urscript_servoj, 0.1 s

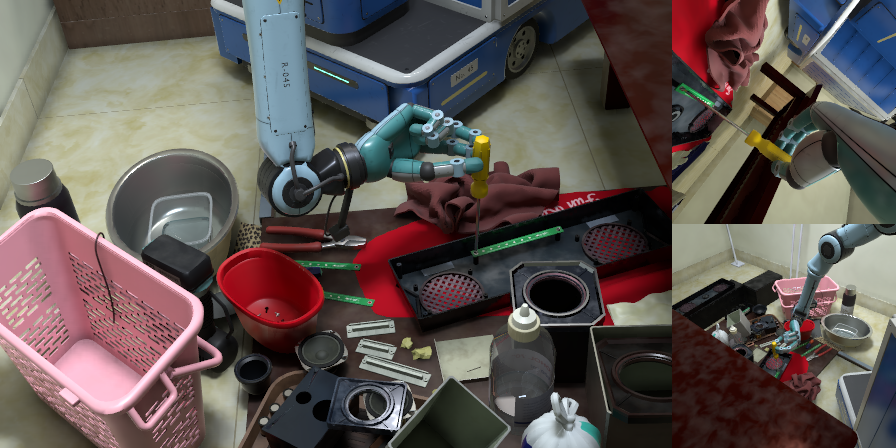R joints -39 100 19 43 -115 -97 -76, 505 528 226, -47 88 1, -88 -47 -3, 17, tips 18 40 147, 28 74 150, 7 74 149, -12 51 66, -26 49 61. Camera 1322 1165 1002, -50 -58 -65, -70 71 -10
servoj([-0.6843, 1.7385, 0.3321, 0.7581, -2.0099, -1.6916, -1.3195])
rq_move(218)
set_thumb([0.018, 0.040, 0.147])
set_index([0.028, 0.074, 0.150])
set_middle([0.007, 0.074, 0.149])
set_ring([-0.012, 0.051, 0.066])
set_little([-0.026, 0.049, 0.061])

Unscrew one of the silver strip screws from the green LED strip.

servoj([-0.6667, 1.6521, 0.4293, 0.8767, -1.8402, -1.6047, -1.4248])
rq_move(251)
set_thumb([0.024, 0.069, 0.136])
set_index([0.026, 0.055, 0.142])
set_middle([0.007, 0.060, 0.143])
set_ring([-0.012, 0.052, 0.066])
set_little([-0.025, 0.049, 0.062])
